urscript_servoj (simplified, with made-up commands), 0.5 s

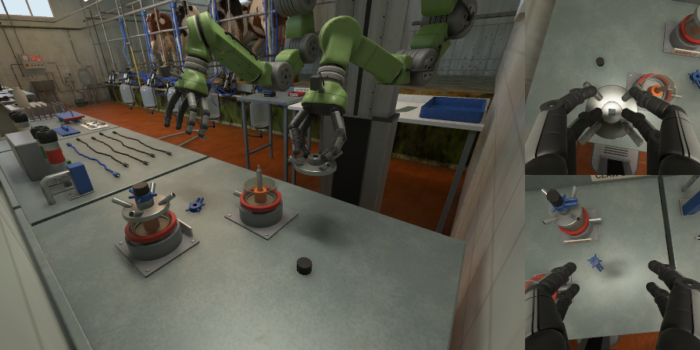R joints 4 -15 64 73 41 -121 131, 567 -234 215, 41 -3 -91, -8 -100 0, 103, tips 18 -60 147, 18 59 146, -18 61 147, -18 -61 147. L joints -19 -50 84 76 20 -103 147, 479 120 189, 47 7 -88, 14 -99 -1, 46, tips 19 31 147, 18 -30 147, -18 -23 146, -18 22 146. Torso joints 825. Base. Camera 928 365 383, -67 -60 -44, -65 76 -4
right: servoj([0.0771, -0.2657, 1.1139, 1.2774, 0.7222, -2.1049, 2.2918])
right: rq_move(47)
right: set_thumb([0.018, -0.060, 0.147])
right: set_index([0.018, 0.059, 0.146])
right: set_middle([-0.018, 0.061, 0.147])
right: set_ring([-0.018, -0.061, 0.147])
left: servoj([-0.3304, -0.8656, 1.4722, 1.3313, 0.3410, -1.8021, 2.5713])
left: rq_move(163)
left: set_thumb([0.019, 0.031, 0.147])
left: set_index([0.018, -0.030, 0.147])
left: set_middle([-0.018, -0.023, 0.146])
left: set_ring([-0.018, 0.022, 0.146])
set_torso([0.825])
set_base([0.000, 0.000, 0.0000])

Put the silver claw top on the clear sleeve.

right: servoj([0.0772, -0.2737, 1.1269, 1.2719, 0.7217, -2.1027, 2.2910])
right: rq_move(48)
right: set_thumb([0.018, -0.059, 0.146])
left: servoj([-0.5316, -0.6757, 1.4823, 1.1762, 0.3547, -1.8913, 2.6784])
left: rq_move(162)
left: set_index([0.018, -0.031, 0.147])
left: set_middle([-0.018, -0.007, 0.141])
left: set_ring([-0.018, 0.006, 0.141])
set_torso([0.824])
set_base([0.000, 0.000, -0.0001])
